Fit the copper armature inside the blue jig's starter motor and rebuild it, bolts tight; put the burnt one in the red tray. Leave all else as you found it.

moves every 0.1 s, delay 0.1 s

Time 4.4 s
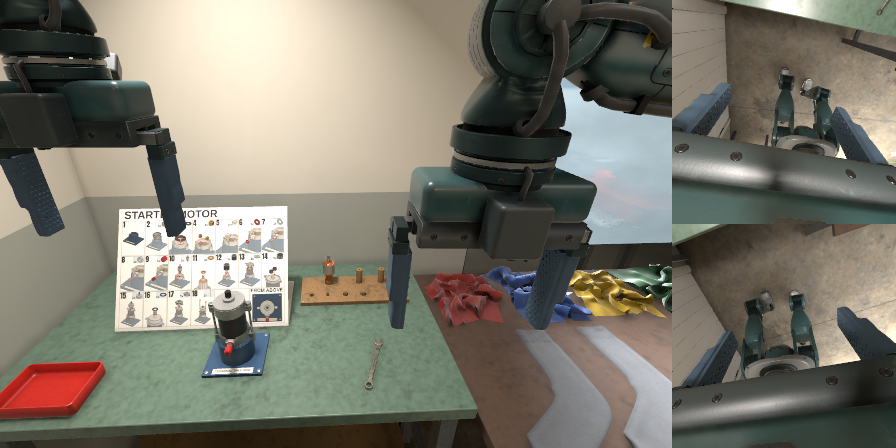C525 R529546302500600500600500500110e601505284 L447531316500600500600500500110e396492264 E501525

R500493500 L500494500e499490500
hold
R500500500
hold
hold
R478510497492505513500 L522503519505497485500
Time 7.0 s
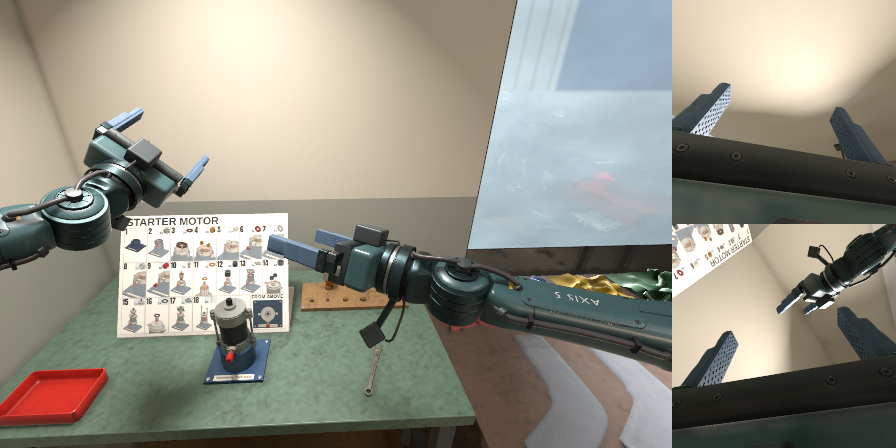C525 R487548349414494550456460420110e604553294 L427521387507473596423437488110e380534274 E501525

R520518538472524514500e491503506 L447532495495477469500
R520522532471524513500e488505507 L453537491494478468500
R520524527471523512500e489501507 L461540487494479468500
R518526521470522512500e488497508 L470543484493480467500
R516527515470523512500e486496509 L479545482492481467500
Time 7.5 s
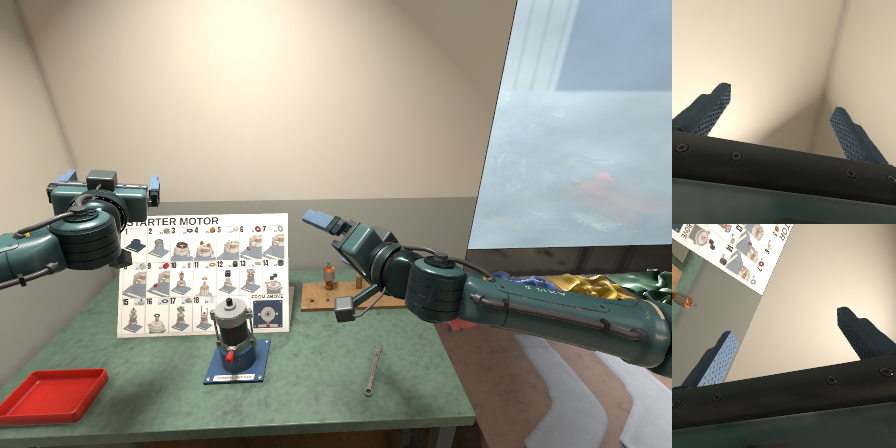C525 R497559369443513581449417477110e599554297 L400540384456495590411486456110e379540274 E501525

R513528506469522511500e484497509 L490547480491481467500e504502505
R510528499468521509500 L499547478490482467500
R507527490467520508500 L511545475489483466500
R503525482467519507500 L520544474488485466500
R498522473466517506500 L532539472487486466500
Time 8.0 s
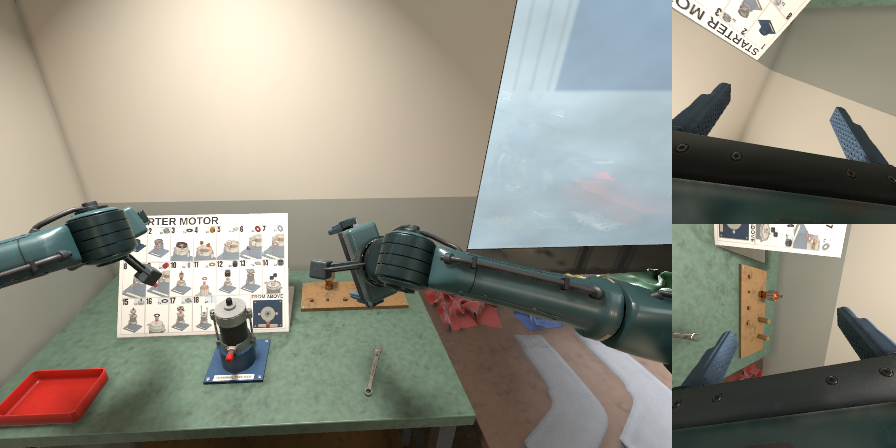C525 R504574371470555578470417547110e590553302 L396565372440543567437526427110e381542277 E501525

R494518464464516505500 L542534470486487466500
R491511455463513503500 L551527467484488467500
R489505448462511501500 L557520464482489467500e508502510
R488499443462508500500e486497503 L561512461481490468500e508501509
R488494444464505499500e479495505 L563504460480491469500e507503509
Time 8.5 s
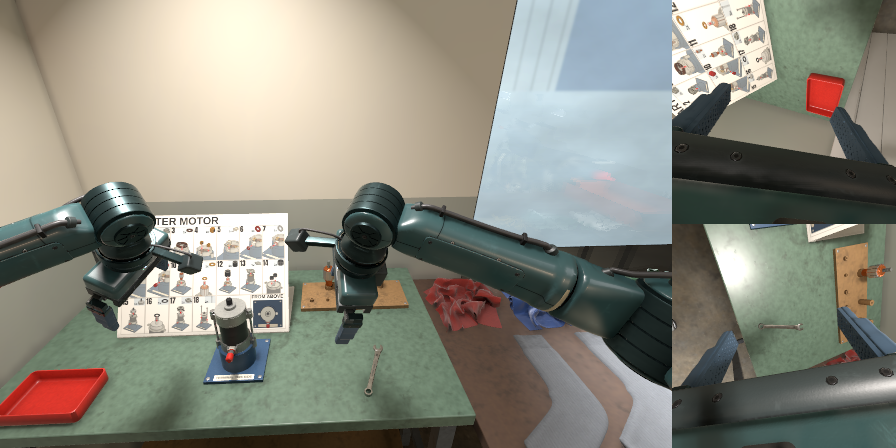C525 R501582350482593533495465594110e578551306 L419581355469588537478531408110e385545282 E501525

R492494463477503498500 L559498461480492473500
R496497485491501499500 L551493465482494477500
L538493473487496483500
L525495482491498489500
L513497492495499494500
